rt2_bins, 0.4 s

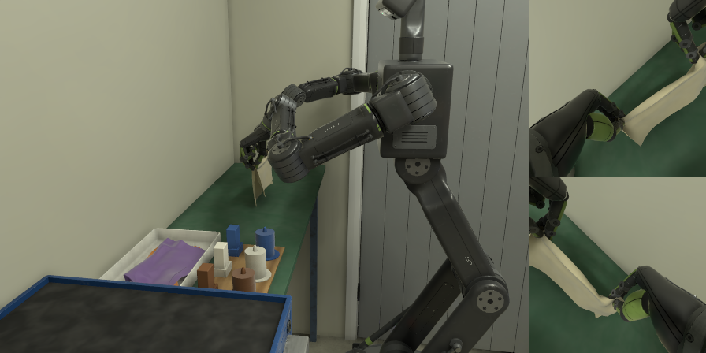R 475 -261 139, -1 0 -100, 99 14 -1, 0, tips 12 42 122, 24 48 125, 6 57 123, -10 43 56, -22 42 51. L 477 -67 137, -1 -1 -100, -99 16 0, 0, tips 18 -47 122, 26 -57 127, 5 -50 121, -10 -43 56, -22 -41 51. Base. Camera 177 1385 532, 17 -94 -28, -98 -17 -2

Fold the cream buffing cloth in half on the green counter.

0 129 128 128 128 128 128 255 128 128 128 128 128 128 128 128 128 128 128 128 128 128 128 129 128 128 128 128 128 255 128 128 128 128 128 128 128 128 128 128 128 128 128 128 128 128 128 128
